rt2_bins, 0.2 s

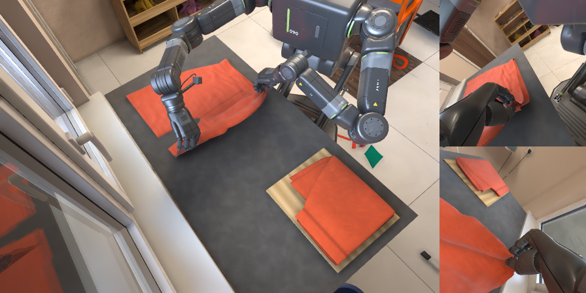R 673 -100 179, 20 -6 -98, 28 96 0, 0, tips 17 40 125, 22 55 127, 5 49 126, -12 47 122, -28 49 109. L 268 -37 94, 0 1 -100, 14 99 1, 0, tips 15 -57 119, 22 -69 125, 4 -71 124, -13 -67 122, -28 -70 110. Base. Camera 980 334 1009, -37 -36 -86, -59 80 -8

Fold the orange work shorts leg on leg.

0 128 127 129 128 128 128 255 128 128 128 128 128 128 128 128 128 128 128 128 128 128 128 128 127 129 128 128 128 255 128 128 128 128 128 128 128 128 128 128 128 128 128 128 128 128 128 128
